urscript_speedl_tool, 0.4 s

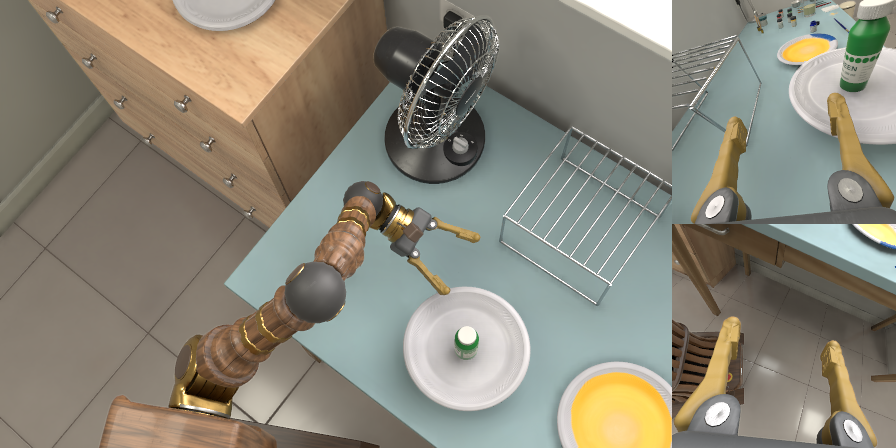R -110 1587 -113, 36 58 73, 89 1 -45, 100. L 38 1491 474, 80 37 -48, -52 0 -86, 100. Camera 1611, -12 93 35, 99 12 0

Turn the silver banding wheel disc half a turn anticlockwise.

speedl(in_tool([0.000, 0.000, 0.000, 0.00, 0.00, 0.00]), a=5) # right
rq_move(0) # right
speedl(in_tool([-0.121, -0.044, 0.079, 0.00, 0.10, 0.00]), a=5) # left
rq_move(0) # left
